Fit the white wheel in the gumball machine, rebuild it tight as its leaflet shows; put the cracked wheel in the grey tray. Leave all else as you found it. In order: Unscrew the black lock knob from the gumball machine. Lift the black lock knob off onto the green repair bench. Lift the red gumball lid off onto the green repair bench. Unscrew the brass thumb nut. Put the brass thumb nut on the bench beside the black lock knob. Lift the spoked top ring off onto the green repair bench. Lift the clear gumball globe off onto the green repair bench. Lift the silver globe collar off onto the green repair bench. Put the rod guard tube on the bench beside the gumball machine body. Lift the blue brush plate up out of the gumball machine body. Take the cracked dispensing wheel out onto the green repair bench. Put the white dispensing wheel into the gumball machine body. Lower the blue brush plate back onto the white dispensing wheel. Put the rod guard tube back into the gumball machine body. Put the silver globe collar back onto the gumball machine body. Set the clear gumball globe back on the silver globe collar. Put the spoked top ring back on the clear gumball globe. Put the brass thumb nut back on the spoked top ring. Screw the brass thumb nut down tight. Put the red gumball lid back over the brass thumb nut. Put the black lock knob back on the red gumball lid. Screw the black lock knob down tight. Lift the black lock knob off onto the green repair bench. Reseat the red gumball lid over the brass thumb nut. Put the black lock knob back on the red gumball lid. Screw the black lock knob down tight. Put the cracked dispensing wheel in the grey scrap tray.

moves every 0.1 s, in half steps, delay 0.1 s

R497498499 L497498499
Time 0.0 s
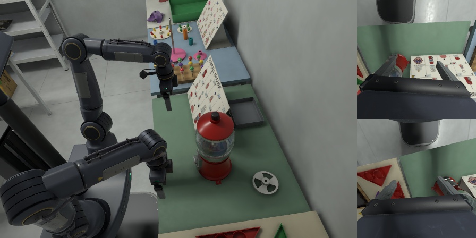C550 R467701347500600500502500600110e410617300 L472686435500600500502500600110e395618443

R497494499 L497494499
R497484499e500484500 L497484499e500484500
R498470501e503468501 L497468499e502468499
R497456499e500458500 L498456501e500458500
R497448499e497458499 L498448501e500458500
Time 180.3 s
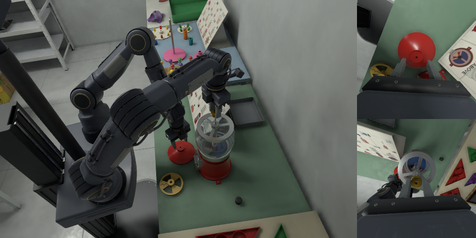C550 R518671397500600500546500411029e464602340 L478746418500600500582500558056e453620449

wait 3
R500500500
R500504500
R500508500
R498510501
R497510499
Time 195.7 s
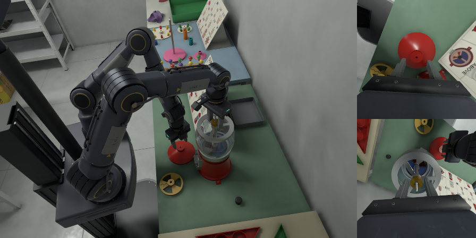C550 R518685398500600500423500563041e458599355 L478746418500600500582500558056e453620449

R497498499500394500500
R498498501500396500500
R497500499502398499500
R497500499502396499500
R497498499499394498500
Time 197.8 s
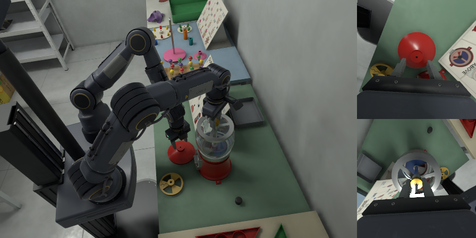C550 R518685397500600500426500433029e463601347 L478746418500600500582500558056e453620449

R499498503500604500500
R499498503500604500500
R499498503500604500500
R499498503500606500500e483496531
R499498503500606500500
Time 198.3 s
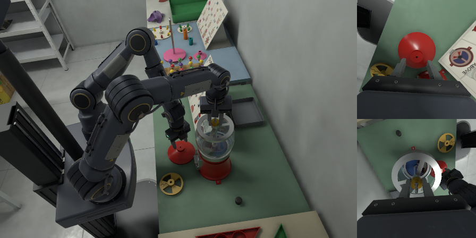C550 R518685397500600500403500525029e459600353 L478746418500600500582500558056e453620449

R499498503500604500500 L498498501
R501498502500604500500
R501498502500604500500
R501498502500606500500
R501498502500604500500
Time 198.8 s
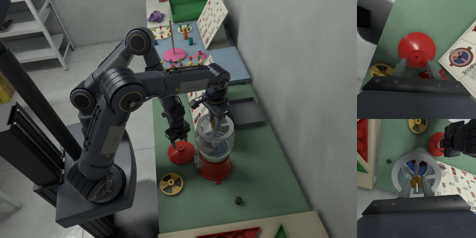C550 R518685397500600500466500594029e455599359 L478746418500600500582500558056e453620449

R501498502500604500500
R501498502500604500500
R500500500500604500500
R500500500500604500500e485506537
R500500500500606500500
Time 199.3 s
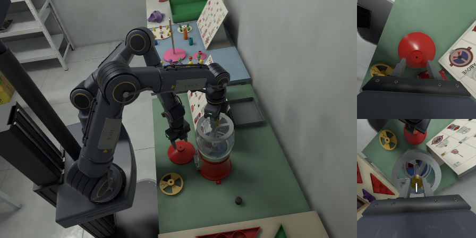C550 R518685397500600500560500580029e451599367 L478746418500600500582500558056e453620449

R500500500500604500500
R500500500500604500500
R500500500500606500500
R500500500500606500500
R500500500500604500500
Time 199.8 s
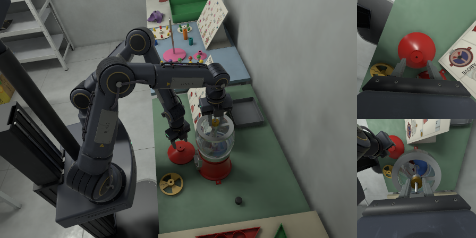C550 R518685397500600500600500495029e447601375 L478746418500600500582500558056e453620449

R500500500500604500500
R500500500500604500500e487520542
R498500501500600500512
R498500501500560500500
R498500501500514500500
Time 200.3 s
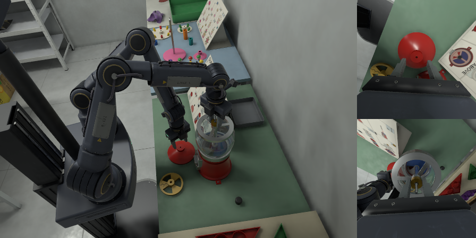C550 R518686397500600501563501422033e444605384 L478746418500600500582500558056e453620449

R497500499497458499500
R499498498499416498500
R497498499500398500500
R497498499500396500500
R497498499500396500500
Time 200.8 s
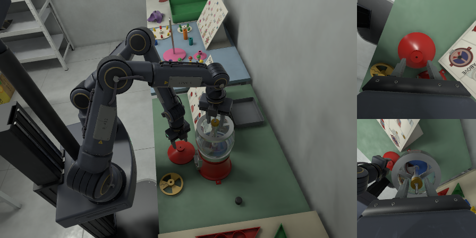C550 R518686398500600500598500482041e446602377 L478746418500600500582500558056e453620449

R497498499500398500500
R499500498500394500500
R497500499500396500500
R497498499500396500500
R497498499500396500500
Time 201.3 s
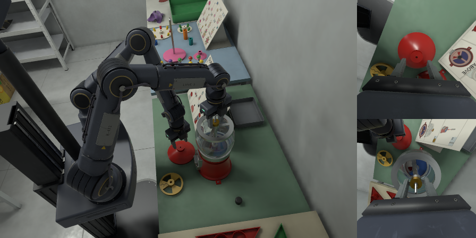C550 R518686398500600500570500571041e450599368 L478746418500600500582500558056e453620449

R499498498500396500500
R497498499500396500500e516500478
R498498501500396500500
R496498501500394500500
R497498499500394500500
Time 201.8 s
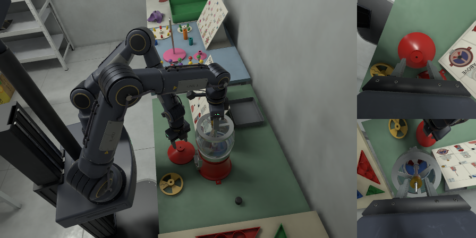C550 R518686398500600500480500598041e454599360 L478746418500600500582500558056e453620449

R497498499500404500478
R497500499500440500500
hold
hold
hold
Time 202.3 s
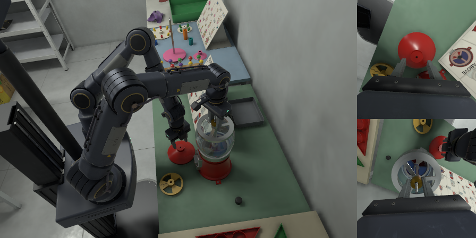C550 R518686397500600500438500579029e457599357 L478746418500600500582500558056e453620449

R498498501
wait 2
R498498501500540500500
R498498501500580500500
R498498501500594500500
R498498501500596500500
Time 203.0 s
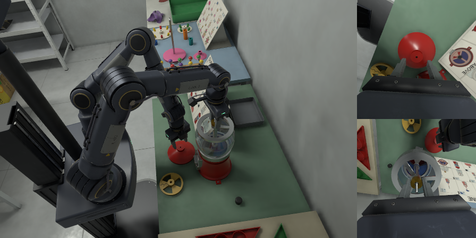C550 R518686397500600500481500598029e455599360 L478746418500600500582500558056e453620449

R498498501500596500500e483502533
R498498501500598500500
R498498501500598500500
R498498501500598500500
R498498501500598500500
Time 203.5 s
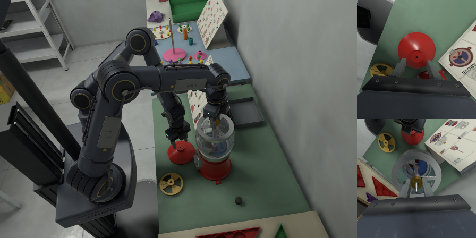C550 R518686397500600500565500576029e451599368 L478746418500600500582500558056e453620449

R498498501500594500500
R499498503500572500500
R499498503500552500500
R499498503500544500500
R498498501500542500500
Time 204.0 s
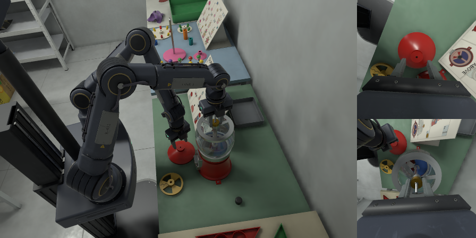C550 R518686397500600500597500524030e448600373 L478746418500600500582500558056e453620449

R500498500499530498500
R500498500499522498500
R500498500500516500500
R500498500500516500500
R500498500500516500500
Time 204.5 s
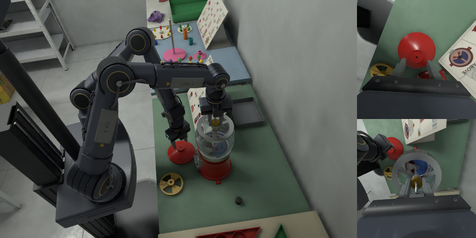C550 R518686397500600500600500505030e447601375 L478746418500600500582500558056e453620449

R500498500500516500500
R500498500500526500500
R497498499500498500500
hold
hold
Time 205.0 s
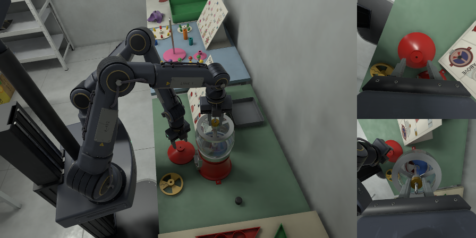C550 R518686397500600500600500500029e447601375 L478746418500600500582500558056e453620449

hold
hold
L496514501
L496530501
L496536499
L497534499
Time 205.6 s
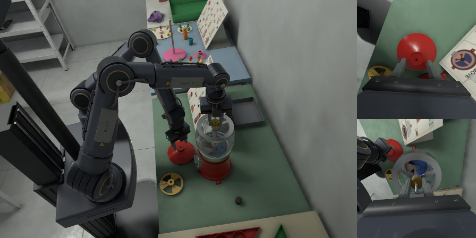C550 R518686397500600500600500500029e447601375 L477752418500600500582500558056e455623447

L498526501
L497518499
L497510499
hold
hold
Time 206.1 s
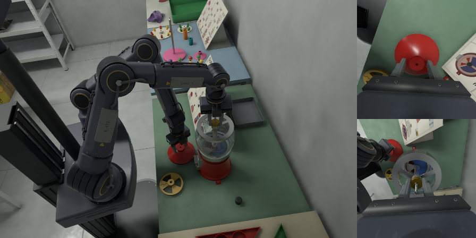C550 R518686397500600500600500501029e447601375 L477756418500600500582500558056e458626445

L499498498500500500460
L499498498500500500460
L498498501500500500460
hold
L497498499500500500460
L499500498500500500463
hold
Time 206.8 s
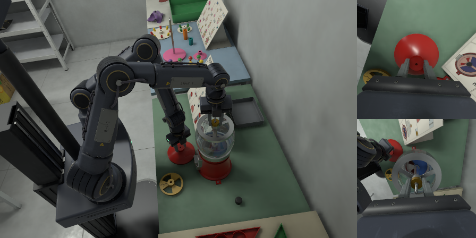C550 R518686397500600500600500501029e447601375 L477756418500600500582500558037e458626445

hold
hold
L497500499
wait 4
L497500499
hold
hold
R497498499500500500518 L497482499
L497462499
L497434499
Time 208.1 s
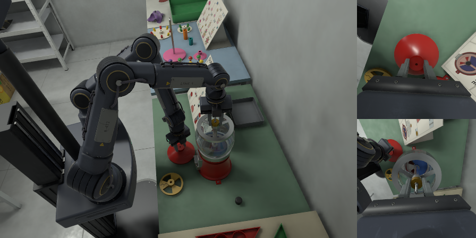C550 R518686397500600500600500501029e447601375 L477752418500600500582500558037e456624447

L498412501500498500500
L494398502500492500500
R498496501 L492396502500488500500
R497480499 L490394503500484500500
R497460499 L489396506500480500500
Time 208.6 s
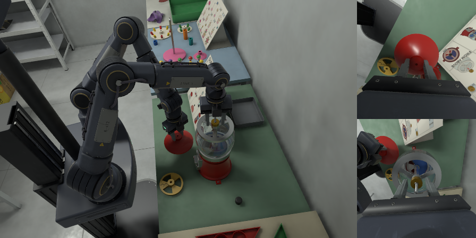C550 R518685397500600500600500501047e447601375 L476729419500600500578500563037e444610453

R497434499 L489396504500478500500
R499418498 L489394504500478500500
R503430489500498500500 L489396504500480500500
R509452476500496500500 L489394504500480500500
R519480454500494500500 L489394504501478502500
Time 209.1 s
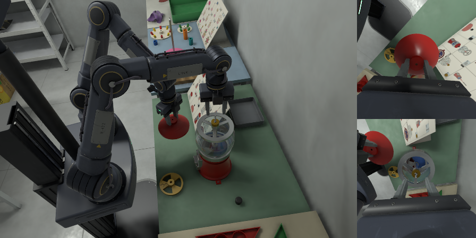C550 R519667395500600500600500502047e445598370 L473698421501600500562500578037e419595458

R527506436500490500500 L489396504501478502500
R535526419500482500500 L490396503500478500500
R538540412500474500500 L490394503500478500500
R537554414500462500500 L496396501500478500500
R533564422500450500500 L505400496500476500500
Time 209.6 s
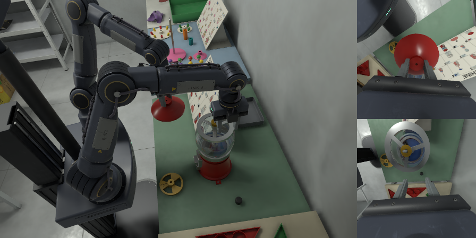C550 R528675375500600500597500523047e453598361 L471670422500600499545500589037e405590459

R530576431500436500500 L520408489500474500500
R524582446500428500500 L536426480500472500500
R519586456499422498500 L556446471500472500500
R513584468502422499500 L572468462500472500500
R509584476500420500500e539528483 L582488456500474500500
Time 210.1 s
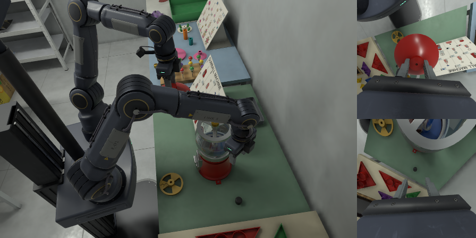C550 R535698361500600500562500578047e465604353 L483652416500600499520501598037e414591453

R506584479500420500500e539532485 L589504452500476500500
R505582484499420498500e541534482 L590512454500478500500
R505580484502422499500e539536479 L588516454499480498500
R503582484502420499500e543542477 L584516455499480498500
R505582484499420498500e542546476 L579518459501480497500
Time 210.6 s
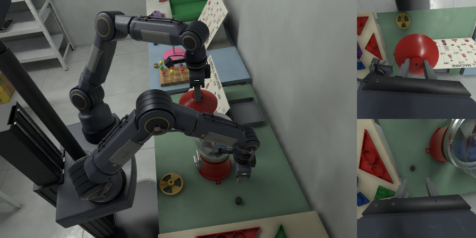C550 R537721356499600500491500600047e476614347 L507655403499600500499500600037e437602438

R506580485499422498500e540548474 L559524468501486497500
R506582485500420500500e542554474 L539534479499490498500
R505582484500420500500 L520544489
R503582484500422500500 L508550498
R503572489499440498500 L498538501
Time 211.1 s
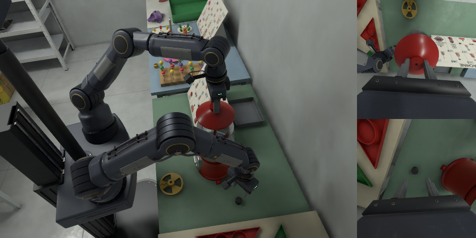C550 R539742352499600500431500573047e485625341 L518664397500600500491500600037e446610431

R502564493501456497500 L497522503
R501544497501476497500 L497508503
R499528498500490500500
R498510501
hold
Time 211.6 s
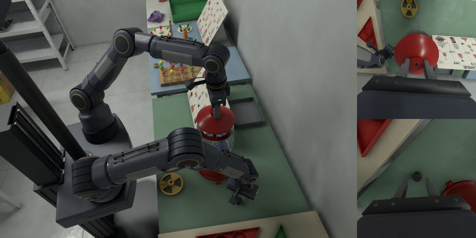C550 R540755350500600500413500550047e491636338 L518669397500600500491500600037e447610432

hold
hold
hold
L497496503
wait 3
L496498501
L494500502
L495504504
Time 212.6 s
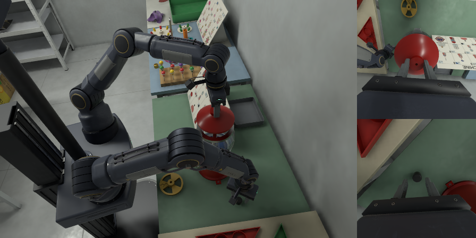C550 R540755350500600500414500550047e491636338 L518669398500600500491500600037e446610432

L497506503
L498508501
L498510501
L496510501
L496508501
